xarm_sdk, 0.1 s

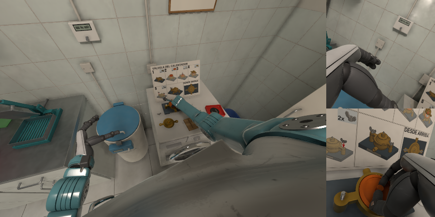R 571 -367 45, 27 14 -95, 57 -82 4, 4, tips 18 33 106, 18 59 108, 7 45 63. L 388 79 334, 54 -77 -33, -84 -54 -12, 96, tips 15 12 123, 21 -106 124, 4 -106 125. Base. Camera 86 -33 725, 56 -27 -78, -44 -90 0
right.set_servo_cartesian([571.4, -367.1, 44.7, 177.6, -17.3, 35.5])
right.set_gripper_position(36)
right.move_thumb(17.8, 32.9, 106.3)
right.move_index(18.3, 58.9, 107.9)
right.move_middle(6.7, 44.9, 63.0)
left.set_servo_cartesian([387.9, 79.4, 334.2, -160.2, -69.6, -75.9])
left.set_gripper_position(850)
left.move_thumb(15.1, 11.9, 123.1)
left.move_index(21.2, -105.6, 124.3)
left.move_middle(4.1, -106.2, 125.3)
base.move(0.0, 0.0, 0.0)

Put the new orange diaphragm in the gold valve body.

right.set_servo_cartesian([571.5, -367.5, 44.4, 177.6, -17.3, 35.4])
right.set_gripper_position(68)
right.move_thumb(17.8, 29.9, 106.3)
right.move_index(18.3, 61.3, 107.9)
right.move_middle(6.7, 45.0, 62.9)
left.set_servo_cartesian([388.1, 79.2, 334.2, -160.2, -69.6, -75.9])
base.move(-0.3, -0.1, 0.0)
